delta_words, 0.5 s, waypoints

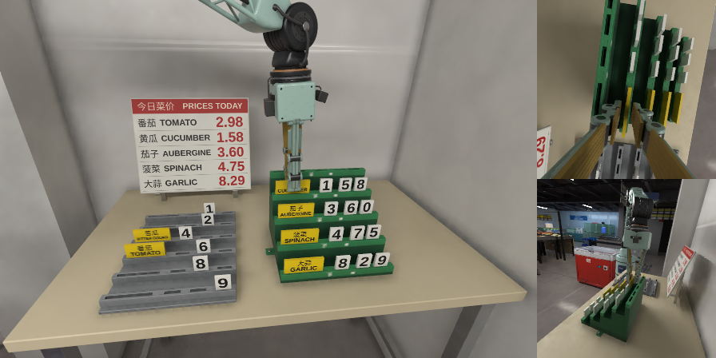R 66 283 617, 7 100 1, 12 0 -99, 22. Base. Camera 456, 1 41 91, 100 -1 0

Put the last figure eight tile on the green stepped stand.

R left 14 up 40 near 9 tipright 2 B500500500
